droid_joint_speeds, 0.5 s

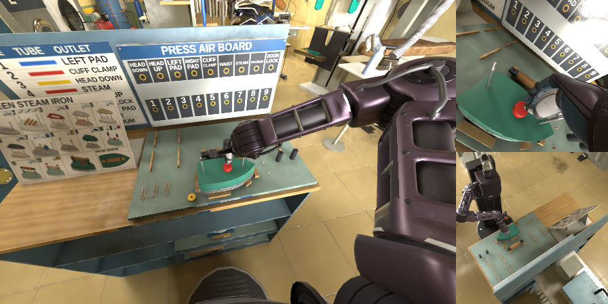R joints 115 35 -121 127 -123 61 -79, 458 -44 124, -4 10 -99, 100 9 -3, 2, tips 14 35 103, 20 50 105, 6 49 104, -8 34 52, -18 33 47. Torso joints 729. Base. Head -6 47. Camera 132 -11 519, 68 -7 -73, -10 -99 0

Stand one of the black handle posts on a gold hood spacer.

[0.28, 0.37, -0.07, -0.09, 0.34, -0.01, -0.49, 0.57, 0.000, -0.006, 0.001, 0.000, 0.005, -0.001, -0.002, 0.009, 0.000, 0.000, 0.000, 0.004, 0.000, 0.000, 0.000, 0.002, 0.000, 0.000, 0.000, 0.00, 0.00]
